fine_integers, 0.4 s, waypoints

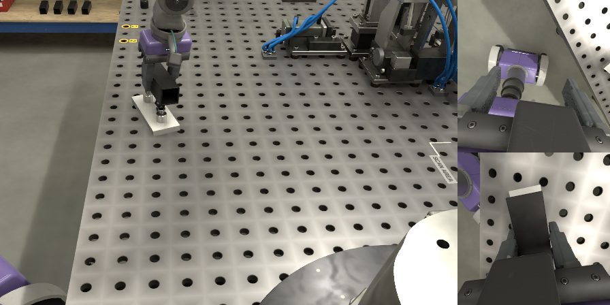R 390 -431 81, 3 26 -97, 90 -42 -9, 44. L 422 -82 244, 0 0 -100, 0 -100 0, 94. Camera -263 -1125 616, 63 48 -61, 63 -77 5
38990,-43093,8144,-24751,-15621,-2392,4437,42185,-8163,24394,-31414,-7,3,9400

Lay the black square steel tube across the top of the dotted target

39006,-43105,6639,-24754,-15615,-2393,3436,42171,-8145,24400,-31416,-7,1,9400
